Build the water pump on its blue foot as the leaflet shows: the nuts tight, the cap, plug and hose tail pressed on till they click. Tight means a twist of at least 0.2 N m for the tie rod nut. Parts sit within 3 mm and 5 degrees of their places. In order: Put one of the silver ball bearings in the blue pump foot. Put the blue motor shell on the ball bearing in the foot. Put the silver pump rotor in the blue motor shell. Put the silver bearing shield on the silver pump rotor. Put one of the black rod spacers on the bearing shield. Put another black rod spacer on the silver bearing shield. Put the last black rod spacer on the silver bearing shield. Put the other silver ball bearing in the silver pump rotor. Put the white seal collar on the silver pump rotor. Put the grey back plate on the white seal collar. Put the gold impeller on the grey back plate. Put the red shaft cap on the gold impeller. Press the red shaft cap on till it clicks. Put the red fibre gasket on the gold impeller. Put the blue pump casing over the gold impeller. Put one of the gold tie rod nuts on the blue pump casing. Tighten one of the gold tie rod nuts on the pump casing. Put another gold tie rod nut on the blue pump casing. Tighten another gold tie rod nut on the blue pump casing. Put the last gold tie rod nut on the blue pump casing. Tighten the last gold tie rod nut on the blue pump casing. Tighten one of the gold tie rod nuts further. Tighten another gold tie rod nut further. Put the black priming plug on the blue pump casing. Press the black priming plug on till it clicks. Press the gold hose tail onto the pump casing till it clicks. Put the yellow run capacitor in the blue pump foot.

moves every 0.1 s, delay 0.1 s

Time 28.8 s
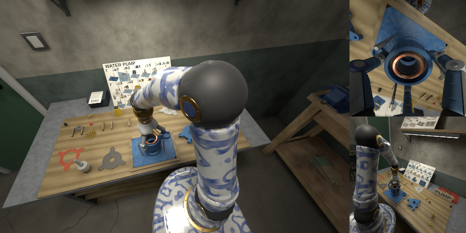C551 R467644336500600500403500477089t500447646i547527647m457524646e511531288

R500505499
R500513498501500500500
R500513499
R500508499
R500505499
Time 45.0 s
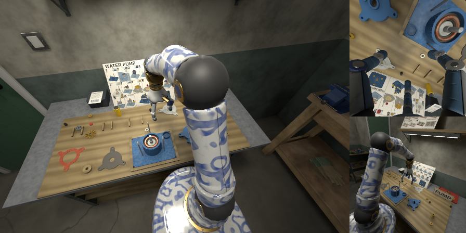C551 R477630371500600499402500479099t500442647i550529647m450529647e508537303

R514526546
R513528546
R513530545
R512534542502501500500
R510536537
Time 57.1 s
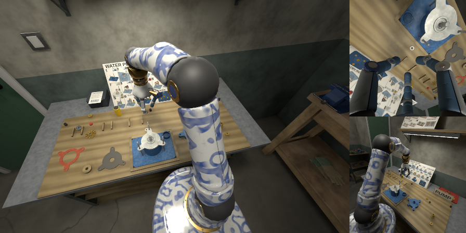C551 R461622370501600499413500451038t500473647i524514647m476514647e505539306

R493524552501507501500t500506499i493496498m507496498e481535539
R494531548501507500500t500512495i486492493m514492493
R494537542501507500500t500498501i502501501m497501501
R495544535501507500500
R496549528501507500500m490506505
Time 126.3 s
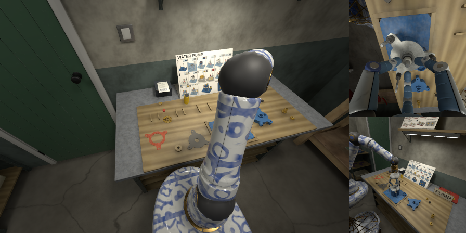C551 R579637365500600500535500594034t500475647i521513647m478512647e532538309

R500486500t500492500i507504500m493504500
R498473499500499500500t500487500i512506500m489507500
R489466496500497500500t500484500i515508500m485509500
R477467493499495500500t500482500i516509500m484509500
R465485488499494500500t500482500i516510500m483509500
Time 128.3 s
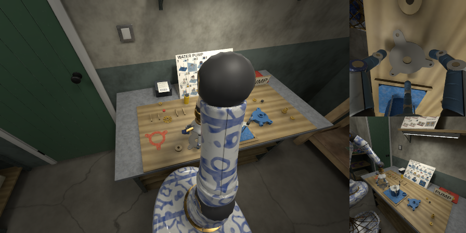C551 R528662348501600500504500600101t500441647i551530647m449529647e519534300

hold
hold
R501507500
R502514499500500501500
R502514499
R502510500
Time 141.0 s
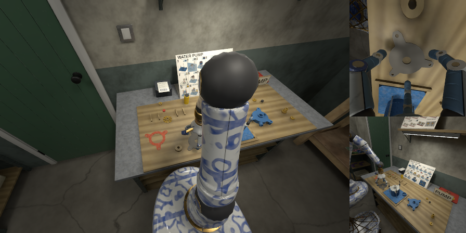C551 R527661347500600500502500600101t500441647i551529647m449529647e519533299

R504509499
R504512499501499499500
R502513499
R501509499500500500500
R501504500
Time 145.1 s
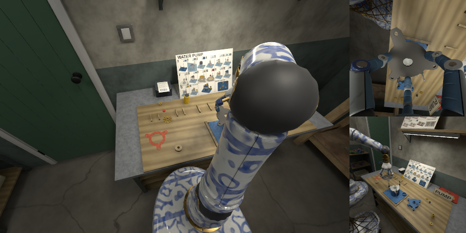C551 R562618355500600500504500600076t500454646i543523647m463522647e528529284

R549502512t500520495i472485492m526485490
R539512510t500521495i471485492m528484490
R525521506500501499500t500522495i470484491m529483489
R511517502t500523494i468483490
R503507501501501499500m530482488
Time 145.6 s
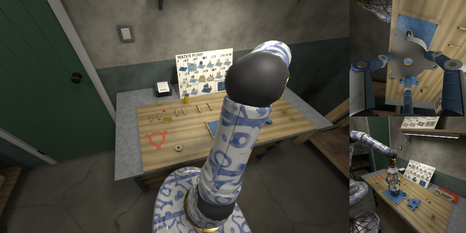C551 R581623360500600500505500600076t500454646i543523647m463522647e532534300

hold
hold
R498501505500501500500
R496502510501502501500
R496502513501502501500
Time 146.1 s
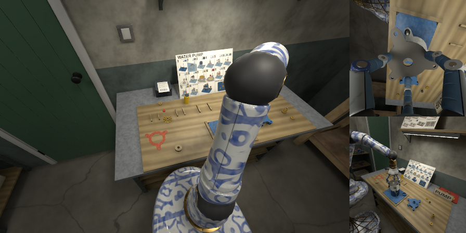C551 R581625362500600501507499600076t500454646i543523647m463522647e532534302

R496503512501502500500
R497505507
R499507502
R500507500
R500506500
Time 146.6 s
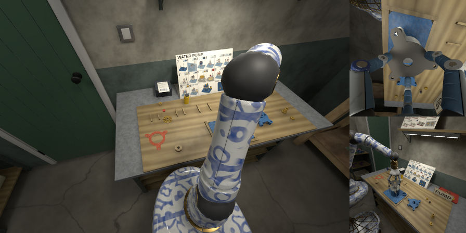C551 R580628366500600502509498600076t500454646i543523647m463522647e532536305

R500503500
hold
hold
R500502499
R500504499
R500506499
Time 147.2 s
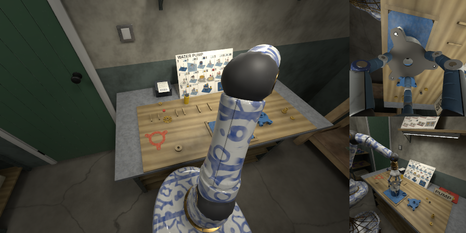C551 R580630366500600502509498600076t500454646i543523647m463522647e532536306

R500506500
R500506500
R500505500
hold
hold
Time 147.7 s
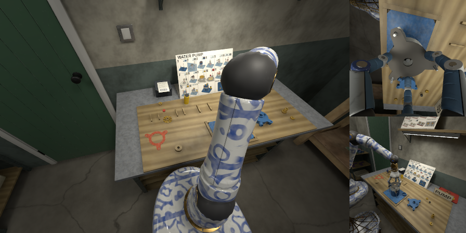C551 R580633366500600502509498600076t500454646i543523647m463522647e533537307

R500499500500499500500
hold
hold
R500501499
R500504499
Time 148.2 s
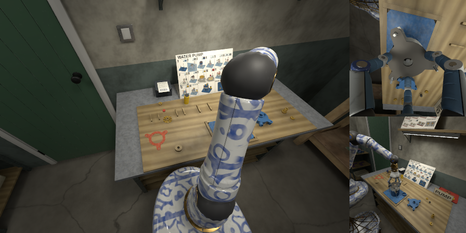C551 R580634366500600502508498600076t500454646i543523647m463522647e533537307

R500508500
R500510500
R499509500
R499507500
R500504500
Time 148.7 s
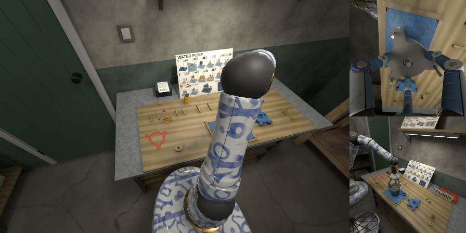C551 R580638365500600502508498600076t500454646i543523647m463522647e533538309

hold
R500501500500500500500
hold
hold
Rt500516497i476488494m521487493
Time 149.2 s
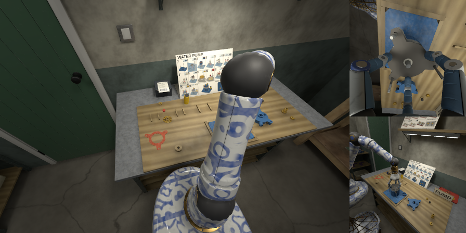C551 R580639366499600501508499600076t500454646i543523647m463522647e533538310

Rt500502500i492497499m504497499
Rt500492500i503503500m491505500
Rt500490501i505504500m489506500
Rt500489500i506505500m488507500
Rt500492500i504503500m494503500
Rt500497500i501501500m498501500
R500499500t500501500
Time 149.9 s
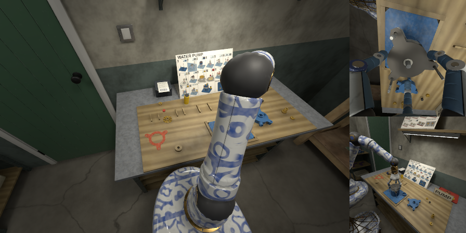C551 R580639366500600501508499600096t500443646i548528647m452528647e533538310

R500494500m501500500
R500490500t500502500
R500492500
Rt500501500
hold
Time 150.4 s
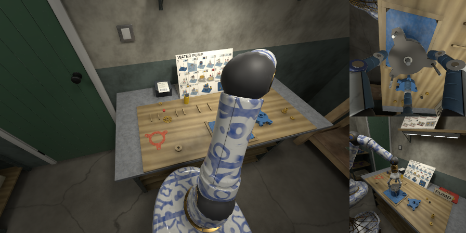C551 R580636366500600502508498600095t500444647i548528647m452528647e533538308

hold
R497486500500501500500t500505500i495497500m504497500
R493471501500503500500t500510500i491495500m509495500
R482465503500504500500t500503500i495497500m505497500
R470467507500504500500t500511499i485491498m515491498
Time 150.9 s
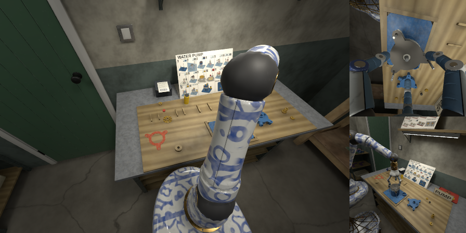C551 R577628366500600502511498599082t500451647i543525647m457525647e532536306

R458478510499504500500t500503500i498498500m502499500
R451491512499504501500t500508500i491495499m509495499
R449502513500505501500t500499501i504502501m496502501
R449508512500505500500e483500500
R450514511500504500500t500497500
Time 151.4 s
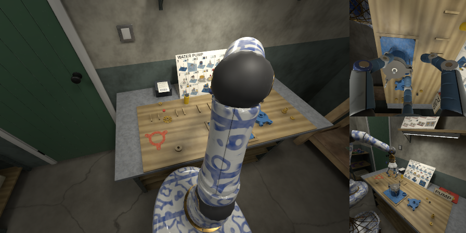C551 R553622372500600501519499598068t500457647i536520646m464521647e525533299

R450517512500504501500m498501500
R452519512500504501500
R452521511500504501500
R453523511500505501500
R454524511500505501500
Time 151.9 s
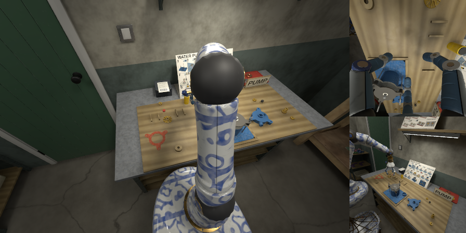C551 R527632377500600501527499596074t500455647i539522647m461522647e516535303

R455525511500504500500
R455526510500504500500
R456527510500504501500
R456528510500504501500
R458529510501504500500
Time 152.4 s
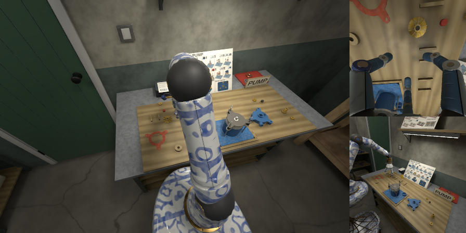C551 R502646383500600499535500594074t500455647i539522647m461522647e505542311

R460531509501504500500
R467529508501503501500
R477524506
R488514503
hold
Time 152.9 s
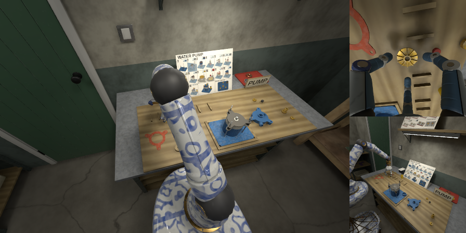C551 R485661387501600500540500592074t500455647i539522647m461522647e494552319

hold
hold
hold
hold
R503505499
R504511498
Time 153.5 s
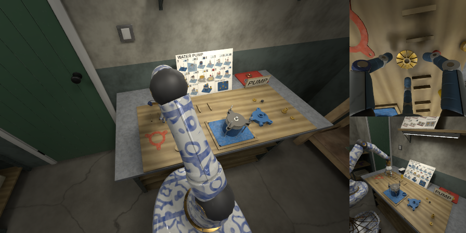C551 R485662387500600500540500592074t500455647i539522647m461522647e493553320

R503514498
R502513499499500500500
R501508500
hold
Ri500501500
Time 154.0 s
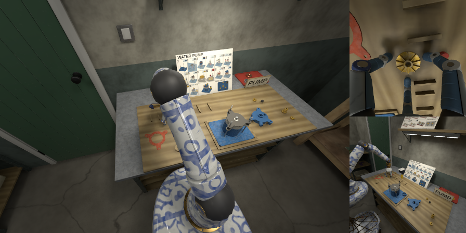C551 R486667386500600500540500592074t500455647i539522647m461522647e493555322

hold
Rt500503500i497499500m503499500
Rt500505500i495498500m505498500
R499501500500500500500t500505500
Rt500505500i495498500
Rt500505500i495497500m504498500
Rt500505500m504497500
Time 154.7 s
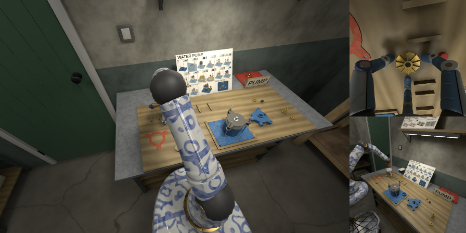C551 R486667386500600500540500591065t500460647i535521647m464521647e493555322

Rt500505500i495497500m504497500
Rt500505500i495497500m504497500
Rt500505500i495497500m504498500
Rt500505500i495497500m505498500
Rt500505500i495497500m505498500
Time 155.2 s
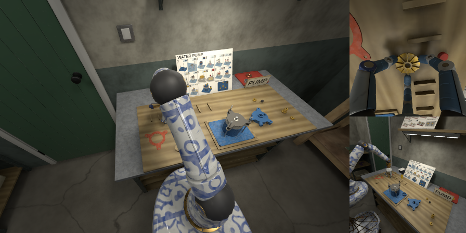C551 R485667386500600500540500591053t500467647i530517647m469518647e493555322

Rt500501499i498499499m501499499
Rt500506498i492495497m508495498
Rt500511496i486492494m514492495
Rt500514496i483491494m518490494
hold
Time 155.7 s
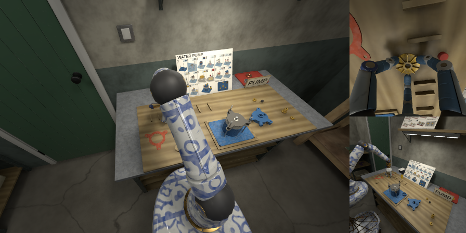C551 R486667386500600500540500591045t500472645i526513645m470517646e493555322

R500500500t500509497
R500498500i485493494
R501493500
R503482499
R508473497500499500500e504487488
R521467495
R534464492500499500500
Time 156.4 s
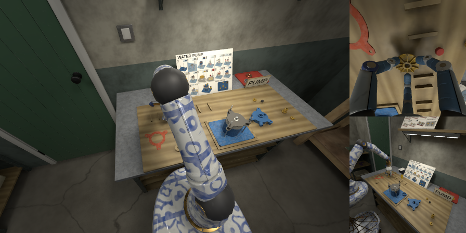C551 R487660386500600500540500592042t500472646i525513646m473515646e494552319

R543465490500498500500
R547469489
R548472489499499500500
R549474489499499499500
R550475489500498499500
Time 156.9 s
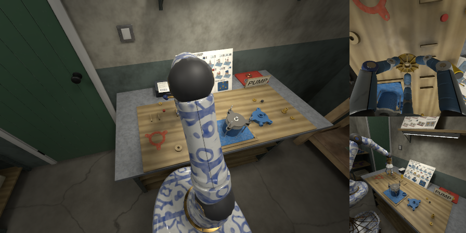C551 R509643381500600500537500593042t500472646i525513646m473515646e507540310

R551477488
R552478488
R552480488499499499500
R552482488499498499500
R553483488499498500500
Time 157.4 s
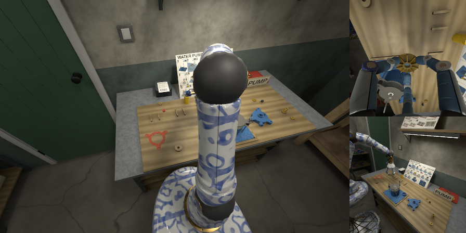C551 R537631375500600500535500594042t500472646i525513646m473515646e518535302

R553484488500498500500
R553487488
R553491487500499499500
R552496488
R542506490499499499500
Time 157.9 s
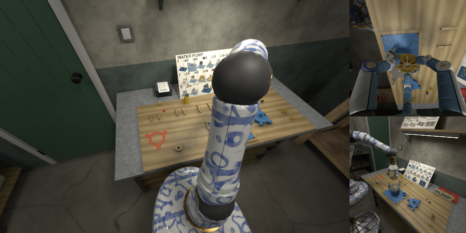C551 R566623368499600500532500595042t500472646i525513646m473515646e527534302

R530514494
R515511497
hold
R500500499
hold
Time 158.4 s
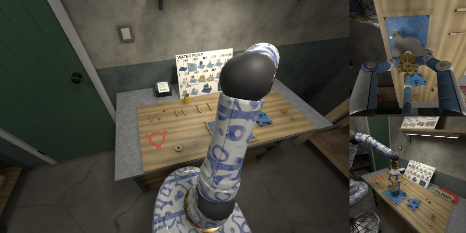C551 R580627365500600499531501595042t500472646i525513646m473515646e531536306

R499501501500500499500
R498504501501500497500
R496509500502500494500
R496511500502500493500
R496511501502500493500
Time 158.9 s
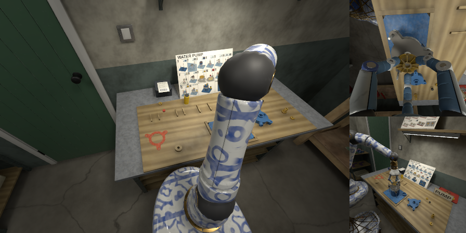C551 R579630365505600501531498595042t500472646i525513646m473515646e530536305

R498510501
R499509500
R500508500
R500508500
R500509500
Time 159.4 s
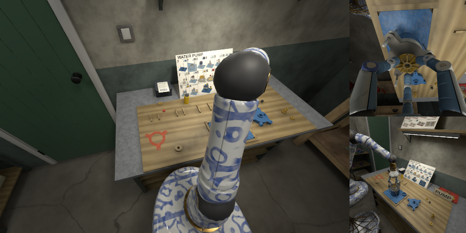C551 R578635366511599503531494595042t500472646i525513646m473515646e528536305

R500511500
R500508500
hold
hold
Ri487494495m514493495
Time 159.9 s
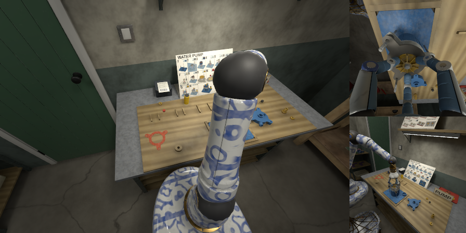C551 R578638366511599503531494595042t500472645i525513646m473515646e528537307

Rt500502498i493497497m508496497
Rt500492500i504504500m497502500
Rt500485501i511508501m490506501
Rt500484502i513509501m489507501
Rt500488501m488508501
Rt500491501m495503500
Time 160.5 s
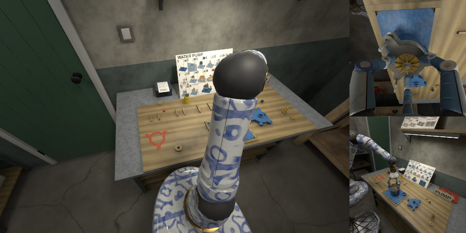C551 R578638366511599503531494595063t500461646i534520646m465520647e528537307

Rt500492501i504502501m499501500
R500500500i503502501
R500494500e496500498
R500489500t500504500i495497499m505497499
R500491500t500513498i487492497m512493498
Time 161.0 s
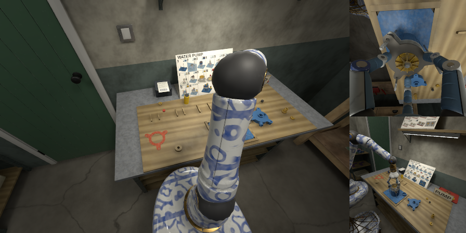C551 R578636366511599503531494595075t500452647i539523647m462522646e528536307

Rt500518497i481489495m517490496
R500500500t500501500i501501500m499501500
Rt500493501i509505502m491505502
R499499500t500497502i505503503m495503503
R496490501t500508501i493496501m507496501
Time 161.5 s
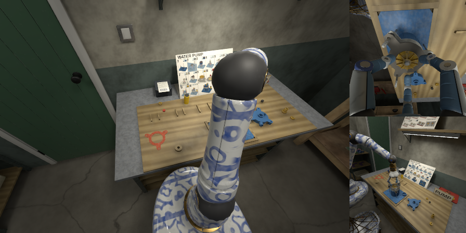C551 R578635366511599503531494595062t500460646i533519646m467519646e528536306

R491478503t500511500
R478476509500500501500t500512500i491494500m510494500
R463482516500500502500t500504499i496498499m504498499
R453492519t500501500i500500501m501500500
R450500520499499502500t500501500i500500501m501500500
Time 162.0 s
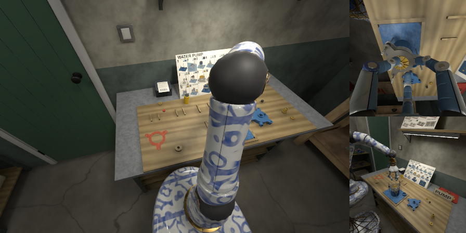C551 R566626371509600503531494595038t500473646i523513646m477513646e525534302

R450506520t500506499i494496498m507496498
R451510520500500502500t500502500i498499499m502499500
R451512520500500502500t500503499i494497498m504497499
R452514520500500502500t500499501i501501501m498501501
R453516520500500502500
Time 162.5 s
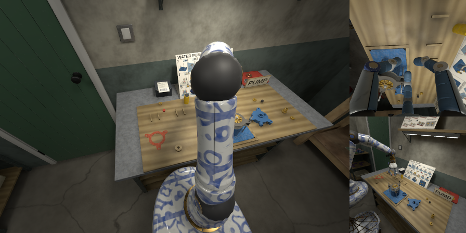C551 R539630381507600501530497595030t500476646i519511645m480511646e517537306

R452518519500500502500
R453518518500500502500
R453519519500499502500
R454520519501499502500i501500500
R454521519501500502500
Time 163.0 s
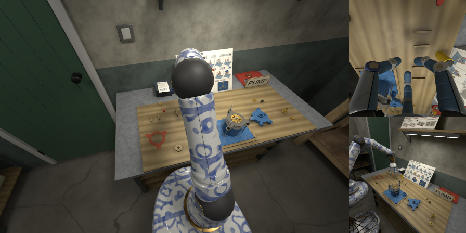C551 R513640391505600500530498595033t500475647i521512646m479512646e507544315

R454522518500500502500
R455523518500500502500
R455524518501500502500e478526517
R457525517501500502500
R463526515
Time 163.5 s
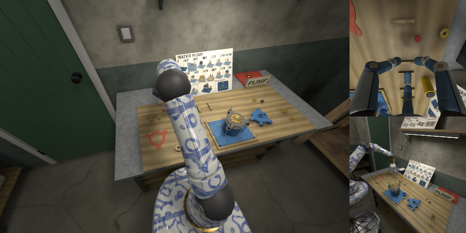C551 R488653401502600500530499595034t500475647i522512646m479512646e496556325

R472524512
R484516507
R494506502500499501500
hold
hold
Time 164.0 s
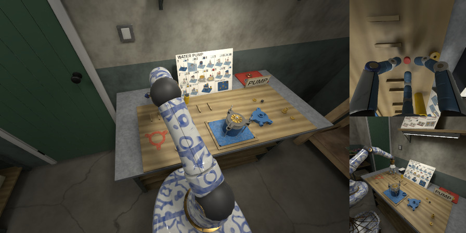C551 R478662405501600500530500595034t500475647i522512646m479512646e490567331

hold
hold
hold
R501499501
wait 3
R501507499
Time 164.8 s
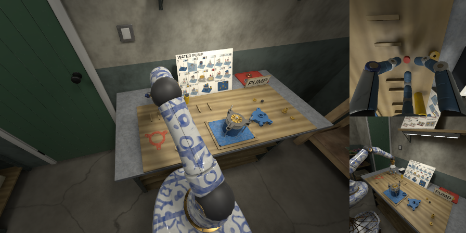C551 R478661405501600500530500595034t500475647i522512646m479512646e491567331

R501514498500501501500
R501515498
R501510499
R501505499
hold
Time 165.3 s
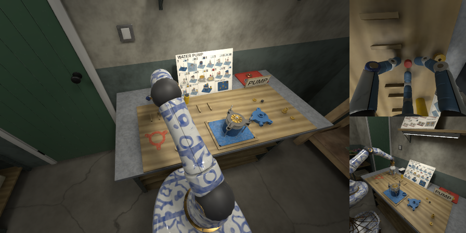C551 R479667404500600500531500595034t500475647i522512646m479512646e491568332

hold
R500500500t500503500i498499500m502499500
Rt500505500i496498500m504498500
Rt500505500
Rt500505500i496498500m504498500
Rt500505500i496498500m504497500
